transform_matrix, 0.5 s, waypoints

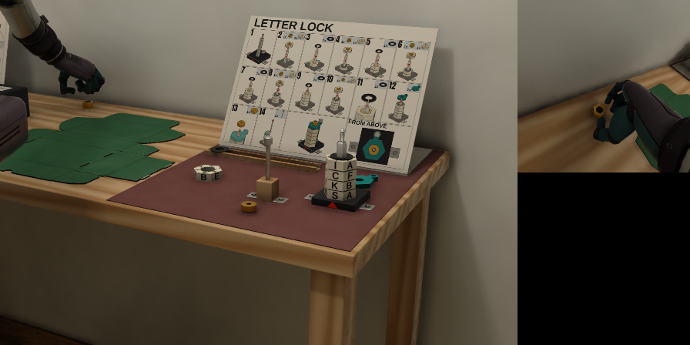R 830 7 36, 36 11 -93, 28 -96 0, 19, tips 17 23 107, 17 71 107, 6 44 74, -10 40 66, -21 39 59. Base. Camera -1031 -537 465, 95 4 -32, 5 -100 1
matrix: 0.890 0.282 0.359 0.830 0.262 -0.959 0.105 0.007 0.375 0.000 -0.927 0.036; gripper: 0.019; thumb: 0.017 0.023 0.107; index: 0.017 0.071 0.107; middle: 0.006 0.044 0.074; ring: -0.010 0.040 0.066; little: -0.021 0.039 0.059
base: 0.000 0.000 0.000

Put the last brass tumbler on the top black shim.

matrix: 0.890 0.282 0.359 0.841 0.261 -0.959 0.106 -0.003 0.374 0.000 -0.927 0.013; thumb: 0.017 0.023 0.106; little: -0.021 0.040 0.059
